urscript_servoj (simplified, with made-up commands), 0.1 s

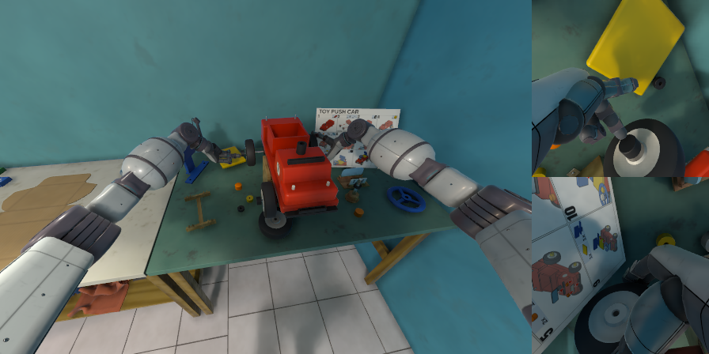R joints 84 48 -55 67 94 -57 151, 959 -370 921, 76 62 -20, -25 0 -97, 119, tips 22 -16 151, 30 134 152, 6 131 155. L joints 87 22 -52 58 87 -68 104, 954 19 924, 6 -98 -20, -25 -21 94, 0, tips 74 -105 111, 24 -73 157, 8 -54 93. Torso joints 449. Base. Head -9 41. Camera 215 -13 1413, 74 -11 -66, -15 -99 0
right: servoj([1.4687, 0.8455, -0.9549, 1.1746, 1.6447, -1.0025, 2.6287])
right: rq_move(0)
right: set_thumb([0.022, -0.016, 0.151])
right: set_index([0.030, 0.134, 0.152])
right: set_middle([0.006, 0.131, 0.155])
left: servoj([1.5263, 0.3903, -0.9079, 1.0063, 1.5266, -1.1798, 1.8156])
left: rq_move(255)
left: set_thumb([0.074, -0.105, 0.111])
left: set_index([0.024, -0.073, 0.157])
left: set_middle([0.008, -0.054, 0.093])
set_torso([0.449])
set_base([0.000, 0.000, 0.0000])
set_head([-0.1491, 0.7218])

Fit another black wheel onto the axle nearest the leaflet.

right: servoj([1.4686, 0.8461, -0.9547, 1.1759, 1.6447, -1.0024, 2.6294])
right: rq_move(12)
right: set_thumb([0.020, 0.005, 0.155])
right: set_index([0.029, 0.112, 0.158])
right: set_middle([0.006, 0.119, 0.156])
left: set_thumb([0.035, -0.052, 0.097])
left: set_index([0.024, -0.069, 0.156])
left: set_middle([0.008, -0.055, 0.093])
set_base([0.000, 0.000, -0.0001])
set_head([-0.1516, 0.7205])
